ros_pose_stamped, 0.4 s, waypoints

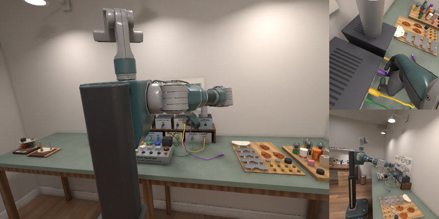R 653 -208 139, 35 31 -88, 1 -94 -33, 13, tips 17 27 106, 17 67 108, 6 43 74, -10 41 65, -21 40 59. Base. Camera -478 -244 529, 96 20 -21, 19 -98 -6
pose: {position: {x: 0.6530, y: -0.2081, z: 0.1388}, orientation: {x: -0.970, y: 0.026, z: -0.177, w: 0.165}}
gripper: {position: 0.0133}
thumb: {thumb_x: 0.0172, thumb_y: 0.0268, thumb_z: 0.1059}
index: {index_x: 0.0173, index_y: 0.0668, index_z: 0.1077}
middle: {middle_x: 0.0062, middle_y: 0.0434, middle_z: 0.0741}
ring: {ring_x: -0.0103, ring_y: 0.0411, ring_z: 0.0650}
little: {little_x: -0.0214, little_y: 0.0395, little_z: 0.0589}
base: {forward: 0.0000, left: 0.0000, turn_left: 0.000}

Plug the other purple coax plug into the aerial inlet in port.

pose: {position: {x: 0.5800, y: -0.3521, z: 0.1430}, orientation: {x: -0.959, y: 0.176, z: -0.215, w: 0.066}}
gripper: {position: 0.0134}
thumb: {thumb_x: 0.0172, thumb_y: 0.0262, thumb_z: 0.1062}
index: {index_x: 0.0172, index_y: 0.0670, index_z: 0.1075}
middle: {middle_x: 0.0062, middle_y: 0.0438, middle_z: 0.0736}
ring: {ring_x: -0.0103, ring_y: 0.0400, ring_z: 0.0658}
little: {little_x: -0.0210, little_y: 0.0396, little_z: 0.0591}
base: {forward: 0.0001, left: 0.0000, turn_left: 0.000}
